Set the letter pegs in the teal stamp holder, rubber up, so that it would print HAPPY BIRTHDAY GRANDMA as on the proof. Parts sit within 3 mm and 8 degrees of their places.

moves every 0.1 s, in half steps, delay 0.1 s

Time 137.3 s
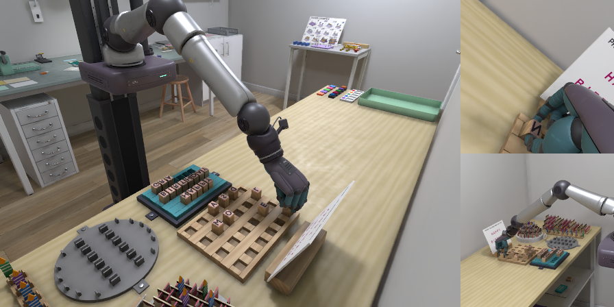C531 R540615381500600500578500438006t515532623i516561625m507544570r490540562l479539556e460513443

R494440504m500500497r500500497l500500498
R479440508
R461452515m500500497r500501497l500501498
R432470525
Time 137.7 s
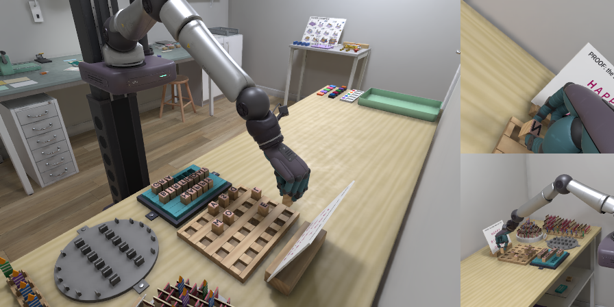C531 R539606382500600500578500438006t515532623i515561625m507544567r490540559l479539554e459507444

R407484533m500500497l500501498
R384494541
R374498546m500501498r500501499l500501499
R370500550
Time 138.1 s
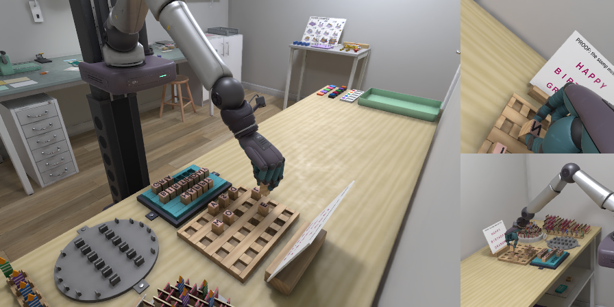C531 R520604389500600500578500438006t515532623i515562625m507544563r490541557l478541551e447491445

R368500550
R370500550i508463479r499501499
R368498550
R370498550
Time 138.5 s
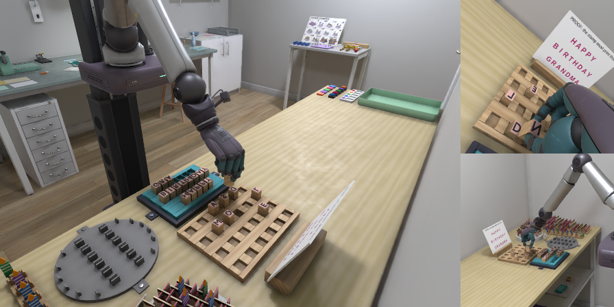C531 R500604397500600500578500438006t515532623i515561625m507545563r490542556l478541551e436483444

R370498548
R372500548
R378500547
R397502540
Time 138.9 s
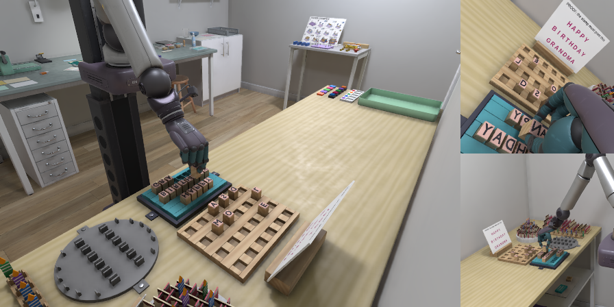C531 R477604405500600500578500438006t515532623i515561625m507545563r490542556l478541551e419476444

R419504532
R448506520
R473506510
R490504505
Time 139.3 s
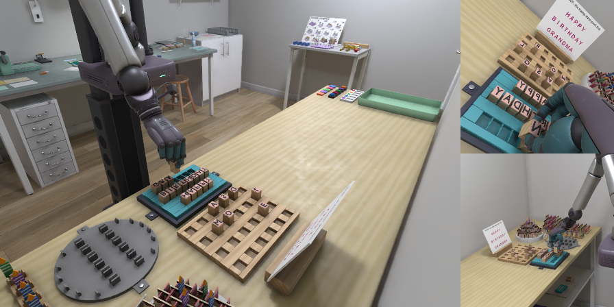C531 R464604410500600500578500438006t515532623i515561625m507545563r490542556l478541551e406474445

hold
R498500502
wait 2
R500510500
R500522500
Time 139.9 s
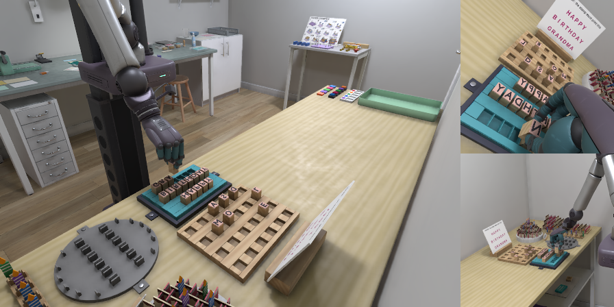C531 R463605411500600500578500438006t515532623i515561625m507545563r490542556l478541551e406475444

R500532500498500498500
R498534502
R498532502
R500528502
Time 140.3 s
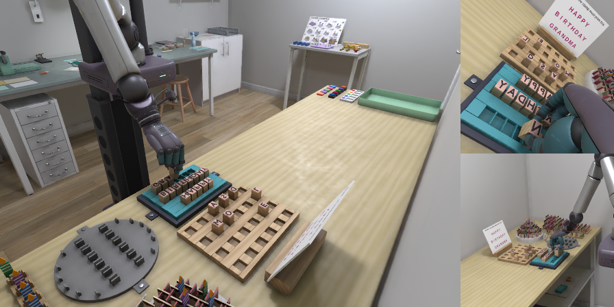C531 R463610410501600500578499438006t515532623i515561625m507545563r490542556l478541551e407478441

R500524500e517518487
R500524502
R498524502
R498524502
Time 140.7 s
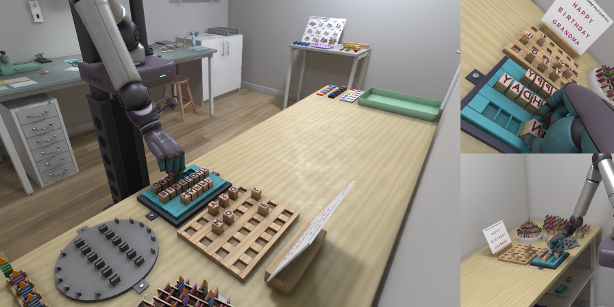C531 R464615410501600500578499438006t515532623i515561625m507545563r490542556l478541551e409482438

R498518502
hold
hold
R498506502t503529488i506471487r500501500
